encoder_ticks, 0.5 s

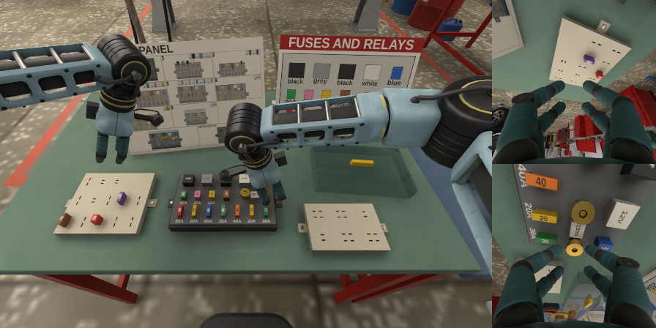R joints 95 17 -104 100 -93 93 -107, 422 -63 74, 6 -30 -95, 98 18 0, 32, tips 19 -24 131, 19 24 131, -19 23 131, -19 -24 131. L joints 111 44 -115 95 -88 106 -114, 468 314 160, -18 47 -87, -94 -35 0, 25, tips 19 20 131, 19 -21 131, -19 -21 131, -19 20 131. Torso joints 700. Base. Head 0 52. Camera 130 1 543, 62 0 -78, 0 -100 0
3129,2239,861,3189,990,3108,829,32,19,-24,131,19,24,131,-19,23,131,-19,-24,131,3309,2547,741,3126,1050,3260,750,25,19,20,131,19,-21,131,-19,-21,131,-19,20,131,700,0,0,2048,2048,2634

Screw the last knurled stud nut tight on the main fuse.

3169,2334,817,3352,830,2936,200,32,19,-24,131,19,24,131,-19,23,130,-19,-23,131,3309,2547,741,3125,1050,3259,749,25,19,20,131,19,-20,131,-19,-21,131,-19,20,131,700,0,0,2048,2047,2634
